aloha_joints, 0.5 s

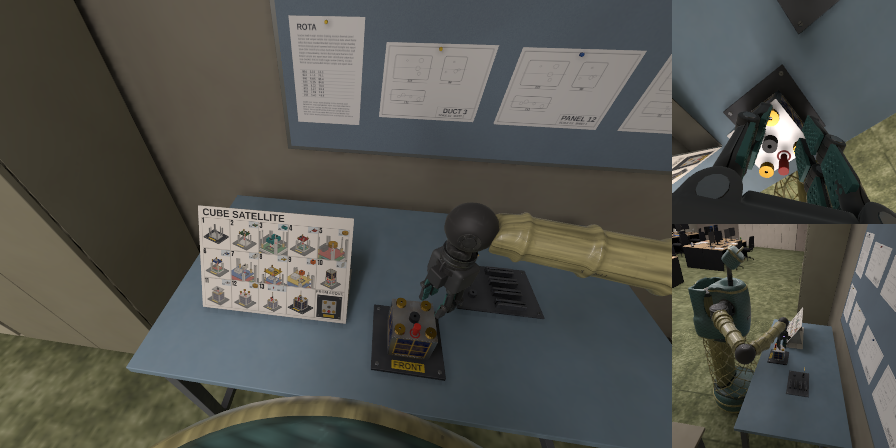R joints 90 46 85 130 87 86 129, 542 -94 174, 0 1 -100, -70 -72 0, 40. Torso joints 715. Base. Camera 130 23 749, 70 22 -68, 30 -95 0
[1.567, 0.795, 1.487, 2.268, 1.518, 1.500, 2.247, 0.36, 0.715, 0.000, 0.000, 0.000]

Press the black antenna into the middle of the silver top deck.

[1.588, 0.834, 1.453, 2.049, 1.530, 1.465, 1.804, 0.36, 0.711, 0.000, 0.000, 0.000]
